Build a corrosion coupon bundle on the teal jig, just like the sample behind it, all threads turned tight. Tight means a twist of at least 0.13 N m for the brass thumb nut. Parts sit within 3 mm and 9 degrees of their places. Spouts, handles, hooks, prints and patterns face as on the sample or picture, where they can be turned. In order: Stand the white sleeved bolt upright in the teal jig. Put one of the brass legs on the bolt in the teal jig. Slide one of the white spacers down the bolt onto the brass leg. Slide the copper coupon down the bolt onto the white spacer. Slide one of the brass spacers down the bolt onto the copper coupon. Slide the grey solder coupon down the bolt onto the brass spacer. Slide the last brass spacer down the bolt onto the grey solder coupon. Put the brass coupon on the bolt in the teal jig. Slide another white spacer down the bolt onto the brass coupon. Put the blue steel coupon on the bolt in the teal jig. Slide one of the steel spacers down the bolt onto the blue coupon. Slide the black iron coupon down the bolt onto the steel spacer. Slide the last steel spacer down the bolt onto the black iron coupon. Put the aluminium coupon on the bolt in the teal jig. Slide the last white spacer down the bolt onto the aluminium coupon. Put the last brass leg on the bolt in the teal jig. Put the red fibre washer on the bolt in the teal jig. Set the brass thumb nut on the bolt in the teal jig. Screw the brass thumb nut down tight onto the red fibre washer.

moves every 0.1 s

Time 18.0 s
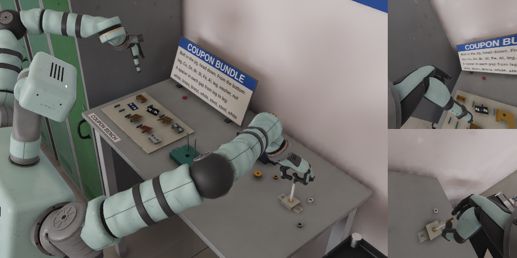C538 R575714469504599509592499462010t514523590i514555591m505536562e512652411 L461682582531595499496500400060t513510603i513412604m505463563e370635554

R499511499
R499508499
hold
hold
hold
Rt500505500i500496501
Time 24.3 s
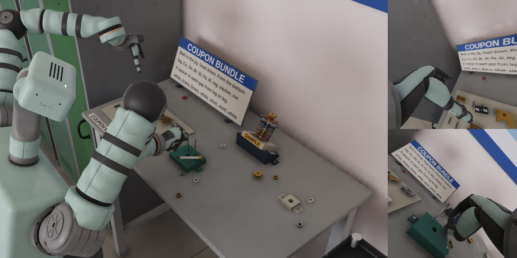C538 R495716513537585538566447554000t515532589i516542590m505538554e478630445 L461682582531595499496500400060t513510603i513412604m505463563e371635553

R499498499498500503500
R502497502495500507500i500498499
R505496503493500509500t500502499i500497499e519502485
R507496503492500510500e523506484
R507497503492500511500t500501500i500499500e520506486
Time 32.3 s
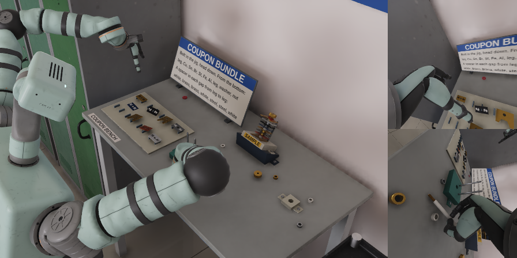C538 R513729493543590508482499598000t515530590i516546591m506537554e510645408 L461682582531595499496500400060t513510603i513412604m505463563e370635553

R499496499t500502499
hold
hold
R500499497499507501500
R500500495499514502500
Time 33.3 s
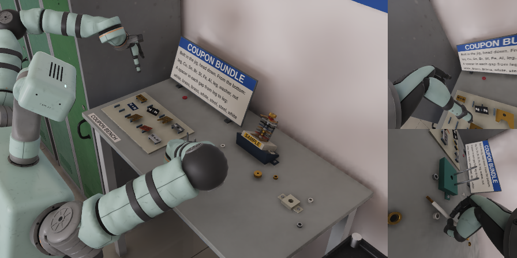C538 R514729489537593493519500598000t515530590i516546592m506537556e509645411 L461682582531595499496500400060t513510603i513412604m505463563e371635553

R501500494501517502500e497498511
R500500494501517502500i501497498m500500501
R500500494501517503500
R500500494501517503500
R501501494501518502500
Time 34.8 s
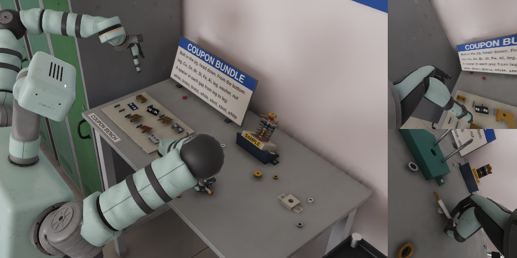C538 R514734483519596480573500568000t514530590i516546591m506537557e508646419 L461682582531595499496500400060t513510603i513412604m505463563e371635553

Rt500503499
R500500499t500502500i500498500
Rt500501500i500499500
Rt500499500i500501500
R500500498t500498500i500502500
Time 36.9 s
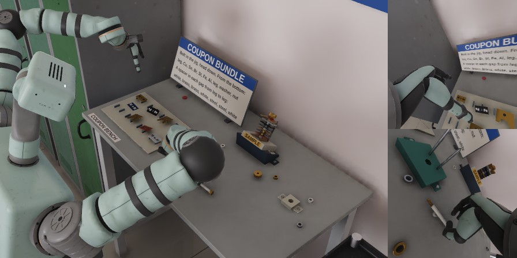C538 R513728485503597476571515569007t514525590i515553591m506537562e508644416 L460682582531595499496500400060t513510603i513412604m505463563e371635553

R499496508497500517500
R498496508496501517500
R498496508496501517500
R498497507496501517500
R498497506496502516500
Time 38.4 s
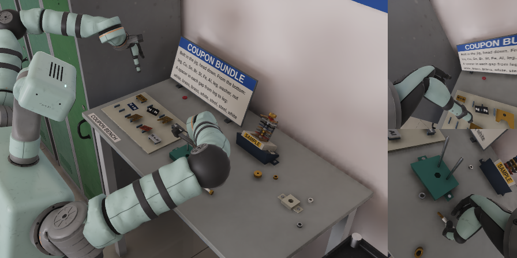C538 R507731491466588467559547566007t514525590i515553591m506537562e511653420 L461682582531595499496500400060t513510603i513412604m505463563e370635553

R493510496
R495507496
R497504497
hold
Ri499501501
R499501498
hold
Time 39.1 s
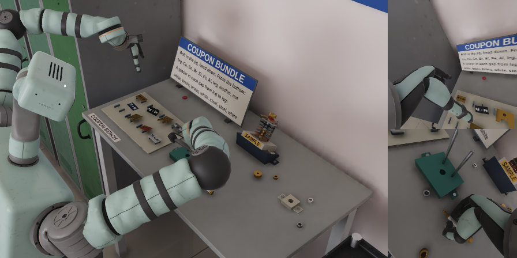C538 R506733490467589468559546566007t514525590i515553591m506537562e512654420 L460682582531595499496500400060t513510603i513412604m505463563e371635554

Rt500505500i500496501
Rt501505500
Ri501496500
Ri501495500
Rt500502500i501495500
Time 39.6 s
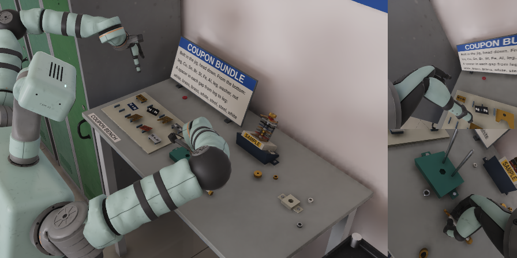C538 R506734490467589468559546566000t515530590i516548592m506537562e512654420 L461682582531595499496500400060t513510603i513412604m505463563e371635554

Rt500497500i500499500
Rt500500499i500500499
Rt500502498i500499498m500500497
hold
Rt500504498i500497499
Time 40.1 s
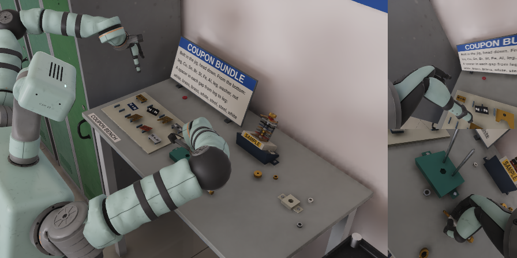C538 R506734490467588468559547566000t515529590i516546590m506537559e512654420 L461682582531595499496500400060t513510603i513412604m505463563e370635554

Rm500500497
Rt501503499
Rt501503499m500500497
hold
R499497499m500500498
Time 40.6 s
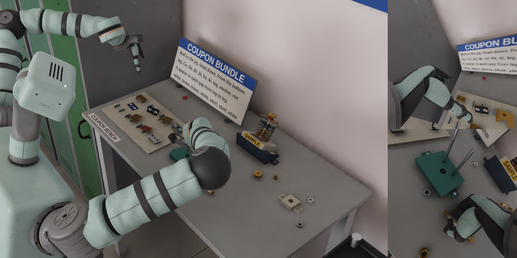C538 R506734490467588467559547566000t515530589i516546591m506537556e512654420 L461682582531595499496500400060t513510603i513412604m505463563e370635553

R499493499
R501488497503500499500
R502484495506501497500
R504482492509502495500
R506481489510504494500
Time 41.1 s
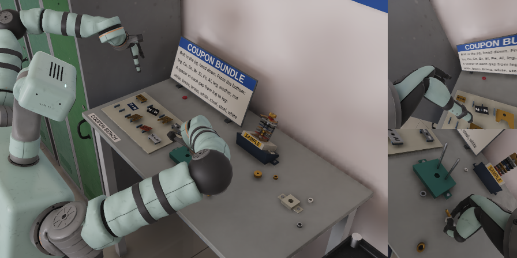C538 R507727488471593478563536569000t515530589i516546591m506537555e512651413 L461682582531595499496500400060t513510603i513412604m505463563e370635553

R507481488510505494500
R507482487510506493500e497491477
R506481489510506492500
R503478492510507491500
R498477496510507489500
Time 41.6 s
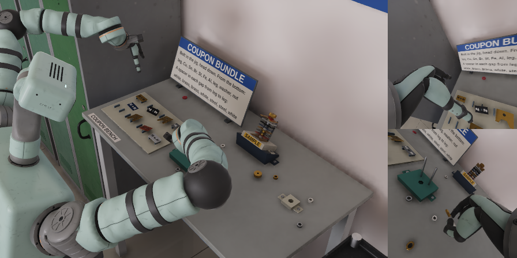C538 R511717484485599499575512565000t515530589i516546591m506537555e510646399 L461682582531595499496500400060t513510603i513412604m505463563e370635554

R494478502511507488500
R489482511511505488500
R484489519510503488500
R481495523509502488500
R480498525508501489500
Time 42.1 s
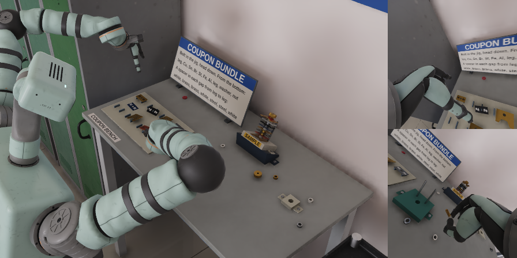C538 R504711493508598519579482559000t515530590i516546591m506537555e507641405 L461682582531595499496500400060t513510603i513412604m505463563e371635554

R480499525508500490500
R480499525508500490500
R481499525508500490500
R482500525507500490500
R487501522506500491500
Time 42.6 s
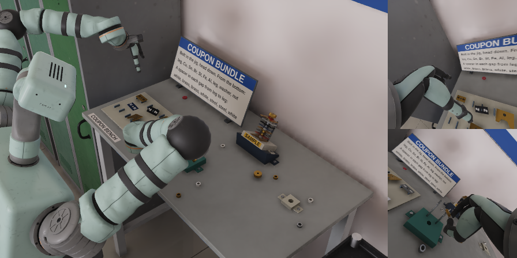C538 R495711508526591532573460555000t515530590i516546591m506537555e501640427 L461682582531595499496500400060t513510603i513412604m505463563e371635553

R496502517505500494500e490502524
R503503512503500497500e494502514
R506502508e496502509
R506501504501500499500e498501505
R502499501
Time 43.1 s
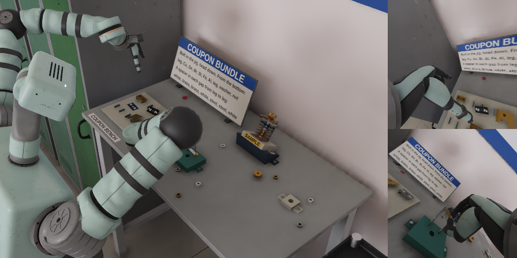C538 R497713514530589535571455554000t515530590i516546591m506537555e497639435 L461682582531595499496500400060t513510603i513412604m505463563e371635553

hold
hold
hold
R494499506497500503500
R488499515494500507500
R482500523492500511500
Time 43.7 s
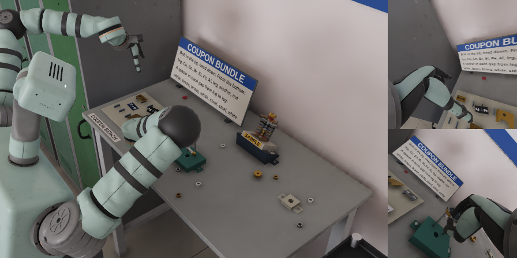C538 R494713518526591531573461555000t515530590i516546591m506537555e496640437 L461682582531595499496500400060t513510603i513412604m505463563e371635553

R478500527491499513500
R477500529490499514500
R477500529490500514500
R478503527491500513500
R481506523492499512500
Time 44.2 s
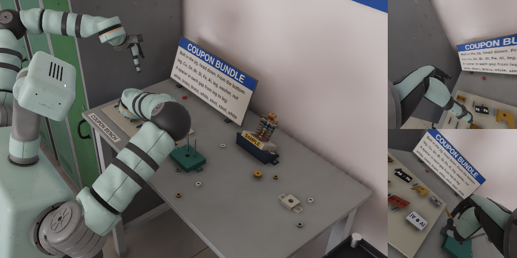C538 R481715533501599513579491560000t515530590i516546591m506537555e491646449 L461682582531595499496500400060t513510603i513412604m505463563e371635553

R488512514495500508500
R495516505499500503500
R499517500
R500516498
R500513498
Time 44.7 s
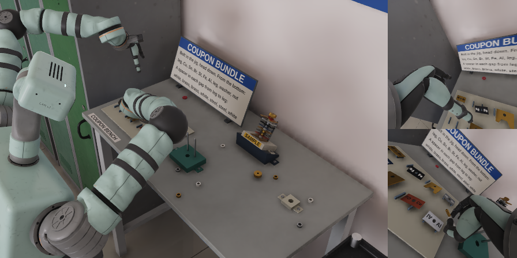C538 R478724537494599508580500561000t515530590i516546591m506537555e489653455 L461682582531595499496500400060t513510603i513412604m505463563e371635553

R500509498
hold
R500500498
hold
hold
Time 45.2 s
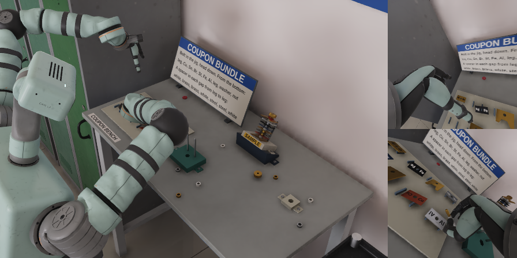C538 R478727537494599508580500561000t515530590i516546591m506537555e490655455 L461682582531595499496500400060t513510603i513412604m505463563e371635553

R499498499
hold
R501497497
R502497495
R503494493
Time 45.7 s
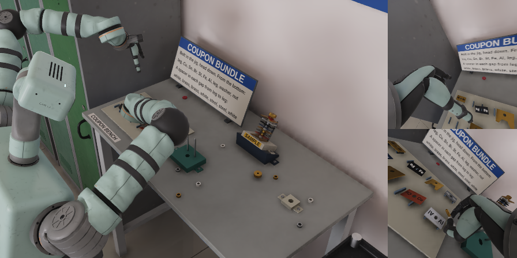C538 R478726536494599508579500561000t515530590i516546591m506537555e490654455 L461682582531595499496500400060t513510603i513412604m505463563e371635553

R504490493t500503500i501496498m500500499
R504489493
R504488493
R505488492
R505489491499500501500
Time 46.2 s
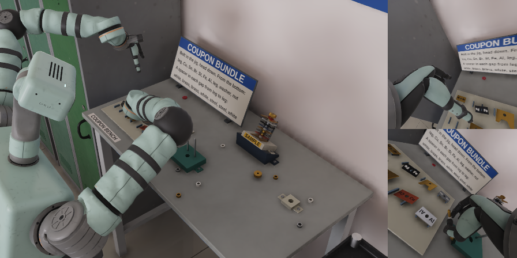C538 R481721533494599508580500561000t515530590i516544590m506537554e492651451 L460682582531595499496500400060t513510603i513412604m505463563e371635553

R506491490
R507492490500500500500t500503498i500499500
R507494489t500503499i500499501
R507495489i500499500
R507496489i500498500
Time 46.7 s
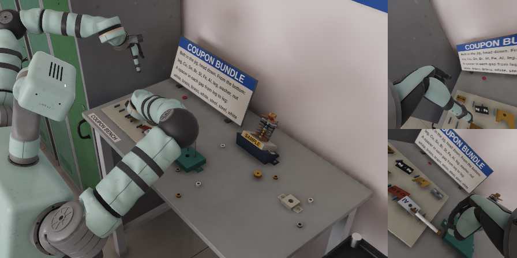C538 R485718528494599508580500561000t515533590i516543590m506537554e495648445 L461682582531595499496500400060t513510603i513412604m505463563e371635553

R507496490
R506498490t500502499
R505499491t500501500i500499500m500500501
R503499494m500500502
hold
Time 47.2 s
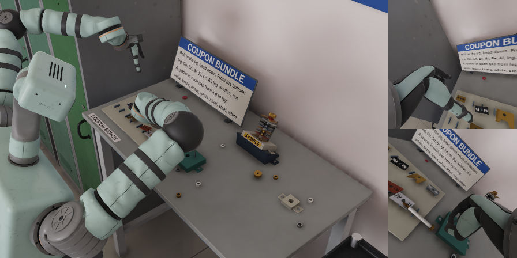C538 R488718524494599508580500561000t515533590i516543591m506537555e498647441 L461682582531595499496500400060t513510603i513412604m505463563e371635553

Rt500502499m499500502
hold
R496501501499499499500t500500499i500501500m500500502
R492505504497498497500t500495501i499507501m500500502
R490507505495498496500t500491501i499512501
R489508506495498496500m500500502
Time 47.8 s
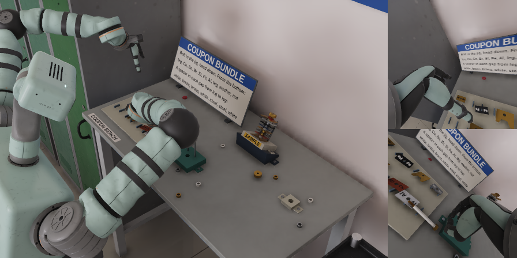C538 R485720526497600503578500562001t515529591i515548592m505537558e495647446 L461682582531595499496500400060t513510603i513412604m505463563e371635553

R490507506496498496500t500494500i499507500m500500502
R491506504496498496500m500500504
R494503502
R497500500
hold
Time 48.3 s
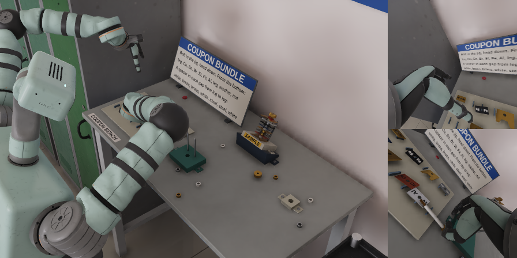C538 R481724528502600497577500564010t515523591i514556592m505537562e490648451 L461682582531595499496500400060t513510603i513412604m505463563e371635553

hold
R496507503
R493515508
R493518507
R495516504
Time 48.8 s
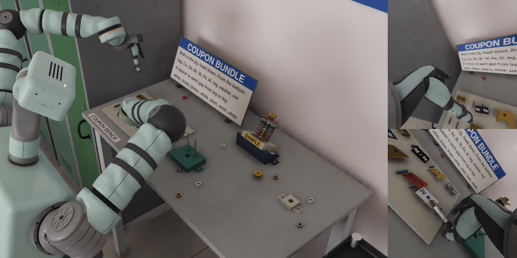C538 R479730531502600497577500564010t515523591i514556592m505537562e488652455 L460683582531595499496500400060t513510603i513412604m505463563e371635553

R498512501
R499508499
R500503499
hold
hold
hold
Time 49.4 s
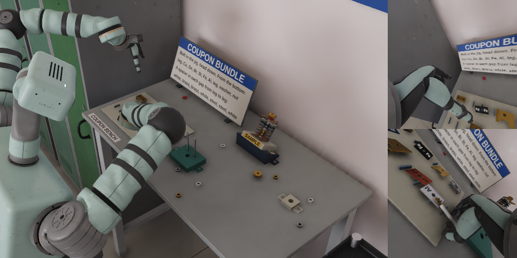C538 R479734532502600498577500564010t515523591i514556592m505537562e488655457 L461682582531595499496500400060t513510603i513412604m505463563e371635553

Rt500505500i501495500
hold
Ri501495500
Ri500495500
Ri500495500
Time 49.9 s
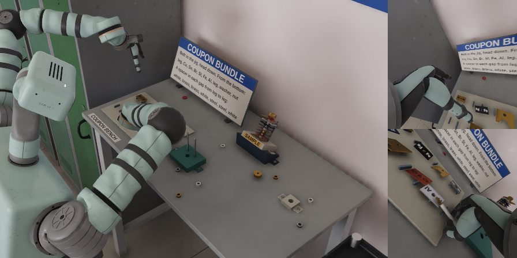C538 R479734532502600498577500564002t515528591i515549592m505537562e488655457 L461682582531595499496500400060t513510603i513412604m505463563e371635553

Rt500501500i500495500
Rt500503500i501495500
Rt500499500i500499500
Rt500502498i500498498
Rt501504497i501496496m500500497
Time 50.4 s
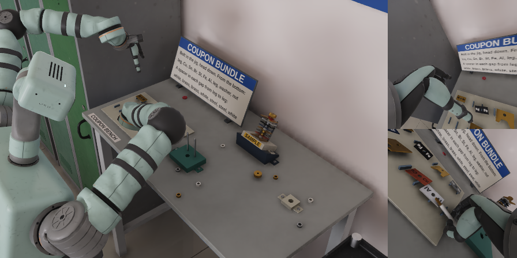C538 R479734532502600498577500564000t515529590i516546592m505537562e488655457 L461682582531595499496500400060t513510603i513412604m505463563e371635553

Rt501505497i501495496
Rt501505498i501495498
Rm500500497
hold
Ri501495498m500500497
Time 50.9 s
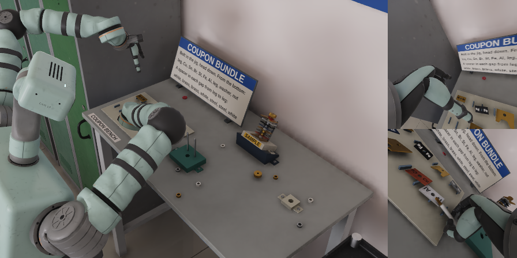C538 R479734532502600498577500564000t515530590i516545592m505537557e488655457 L461682582531595499496500400060t513510603i513412604m505463563e371635553

Rt500505498m500500497
R500497498
R500494498
R499491498t501505498m500500498
R499488499
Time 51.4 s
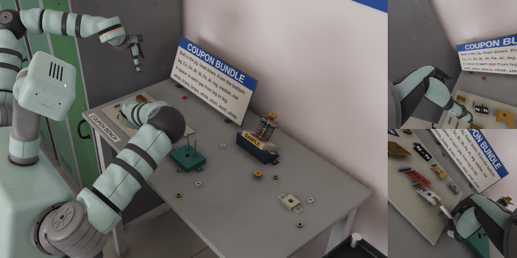C538 R478732532502600498577500564000t515530590i516545592m505537554e488654456 L461682582531595499496500400060t513510603i513412604m505463563e371635553

R500486499
R500485499
R500487499
R500492499
hold
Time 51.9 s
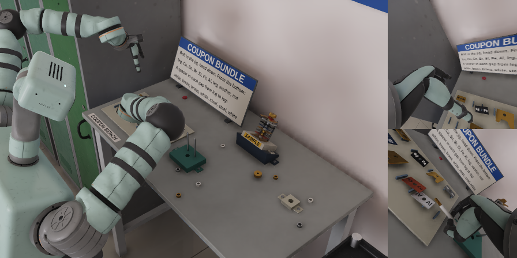C538 R479726532502600498577500564000t515530590i516545592m505537553e488651455 L461682582531595499496500400060t513510603i513412604m505463563e371635553

hold
R499487498 Lt500498501i500502501
R500476498 Lt500493501i500507499
R501469497501502501500 Lt500490498i500512494
R503467497503504503500 Lt500488494i500512490
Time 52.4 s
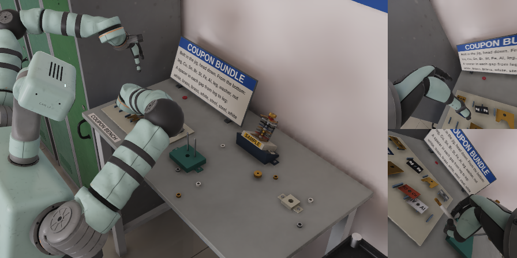C538 R479716531501600499578500563000t515530590i516545592m505537553e487646452 L460682582531595499496500400049t512504603i513423602m505463563e371635553

R506470496507507505500 Li500511488
R509475494510510507500 Li500510491
R510481493511511507500 Lt497502492i501510495
R510485494512512507500 Li501509499
R509488494512512507500 Lt498501487i501510500
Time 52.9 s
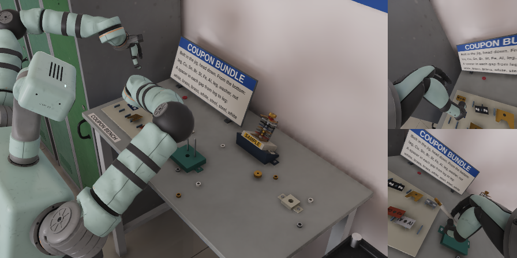C538 R484705530490598520589500546000t515530590i516545592m505537553e493642443 L461682582531595499496500400031t513494597i514439591m505463563e371635553

R509490493512512506500 Lt499494492i500505500
R510491493513512505500 Lt501489495i501505500
R510491493513512505500 Lt501488497i500502500
R509492493513512504500 Lt501491499
R509493493514512503500 L500498497
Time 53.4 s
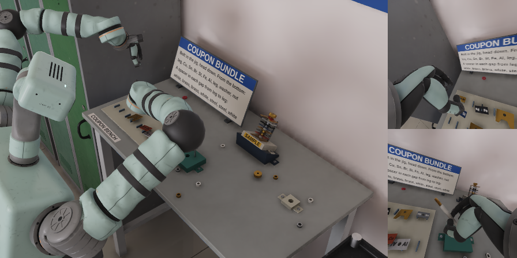C538 R489701528489588546597500525000t515530590i516545592m505537553e499643436 L461682582531595499496500400015t514481591i514444592m505463562e371635553

R508493494514512503500 L505496489500502501500t500498499i501507498m500500499
R508492494514512503500 L511492479501505502500t500501500i500501500m500501500e513500500
R509492493514512502500 L518489467501508504500t501497500i500499500e520502502
R509493493514512501500 L524487458501510505500t501493498i501504498m500500499e526501500
R508493494514512500500 L526486455501511504500t500499500i500498500m500499500
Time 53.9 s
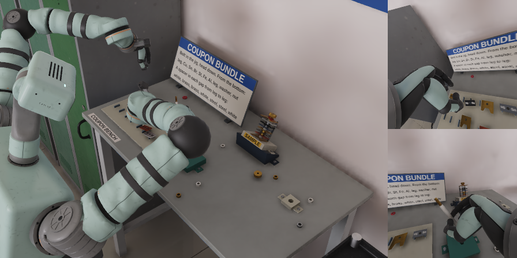C538 R494697526499572569600500502000t515530590i516545592m505537553e501643432 L469678566525597497483501401008t515476590i515448590m505464562e378635553

R508494494514512499500 L526486454501511504500t500498499i500501499
R508492494514512499500 L525485453501511505500t500501501i499496501m500500501
R507492494514512499500 L525486453501511505500
R507493494514512498500e490492508 L526486454502511504500
R507494495514512497500e483485511 L526486455502510504500
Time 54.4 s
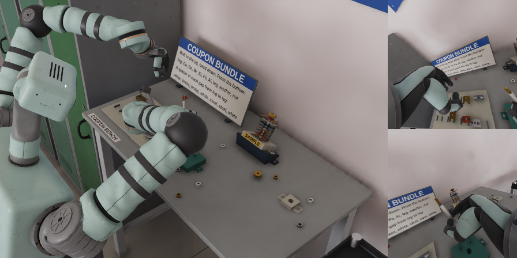C538 R499694523518551584598500479000t515530590i516545592m505537553e500642433 L484671541515599496463501407010t515476590i515445591m506463563e394628543

R507493495514512496500e479484514 L527487456502510504500
R507493495513512496500e478487516 L528490458502509503500
R507493496513512495500e478491518 L530496465501506501500
R507494496513512495500e477494520 L530502474500503500500
R507494497511512495500t502505499i501495497m500501499e478495519 L524504483
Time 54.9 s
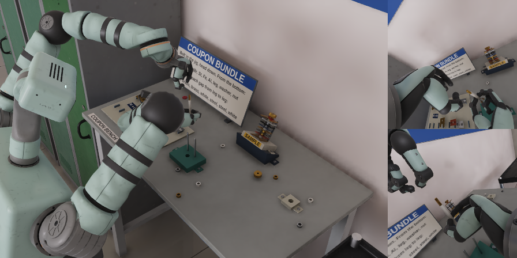C538 R505690521540527588591500458000t515530590i516545592m505537553e487634441 L500669523510599496453501412010t515476590i514445591m506463563e412626530

R505494497510510495500e482498516 L516503490
R501495498e490501510 L507501495
R499497499502502499500e498502504 L501499498
hold
hold
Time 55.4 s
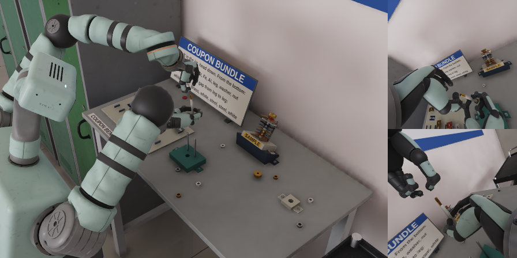C538 R506689521547519586588500452000t516530591i517545592m505538552e482633445 L503670521510599496453502412010t515476590i514445591m506463563e416628527

hold
R500499499
R500499499
R500500499
hold
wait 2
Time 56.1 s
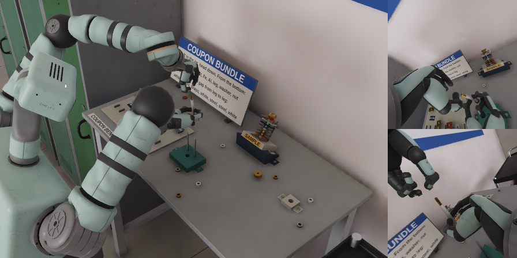C538 R506689521547519586588500452000t516530591i517545592m505538552e482633445 L503670521510599496453502412010t515476590i514445591m506463563e416628527

L499507496501501496500
L500516494501501493500
L500520495500500495500
L500520498
L501516499500500499500
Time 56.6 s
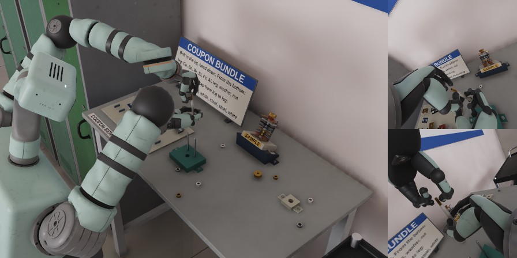C538 R506689521547519586588500452000t516530591i517545592m505538552e482633445 L504679520517598497453506412010t515476590i514445591m506463563e416630530

L501512499
L500506499
hold
hold
hold
Lt500495500i500504501
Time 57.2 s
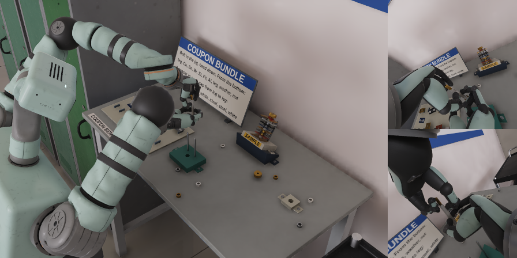C538 R506689521547519586588500452000t516530591i517545592m505538552e482633445 L504683520518598497453506412010t515476590i514445591m506463563e417631531

hold
Li500505500
Li501505500
R499498499 Li501505500
Lt500499500i501505500
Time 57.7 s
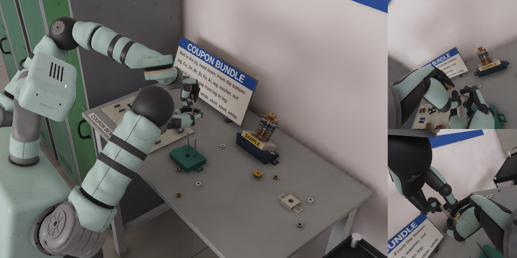C538 R506689521547519586588500452000t516530591i517545592m505538552e482633445 L504683520517598497453506412002t515472590i515451592m506463562e417631531

Lt500498500i500505500
Lt500497500i500505499
Lt500499499i500502499
Lt501497497i501503497m500500497
hold
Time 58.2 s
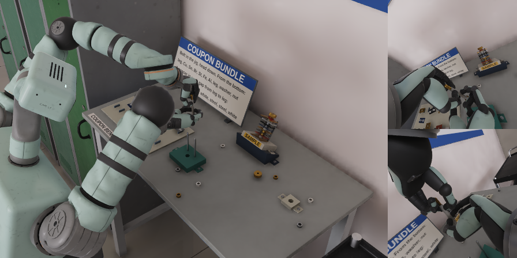C538 R506689521547519586588500452000t516530591i517545592m505538552e482633445 L504682520518598497453506412000t515471590i516454592m506463562e417631531

Lt501495498i501504498
Lt500496499m500500497
hold
Lm500500497
Rt501503499i500497499
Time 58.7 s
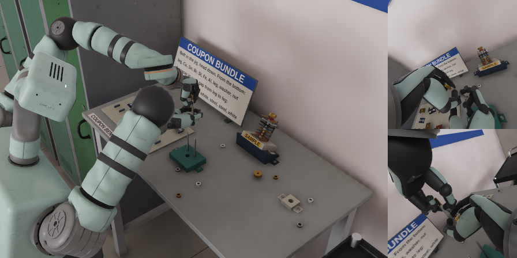C538 R506689521547519586588500452000t516530591i517545592m505538552e482633445 L504683520517598497453506412000t515470590i516454592m506463557e417631531

Rt499500500i500499500 Lm500500497
Rt500499500i500501500
Rt500498500i500502500
Rt500498500i500503500
Rt500497500i500503500
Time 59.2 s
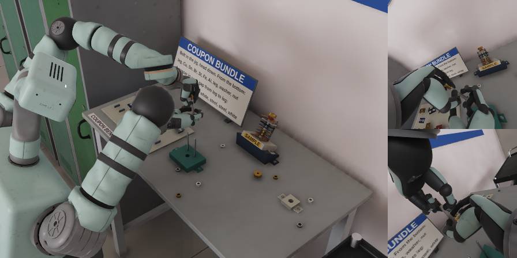C538 R506689521547519586588500452002t515528591i517547592m505538552e482633445 L504683520517598497453506412000t515470590i516454592m506463555e417631531

Rt499492501i499510500m500499504
Rt499494500i498509499m500498506
Rt499497499m500498506
Rm500500505
Rm500501504
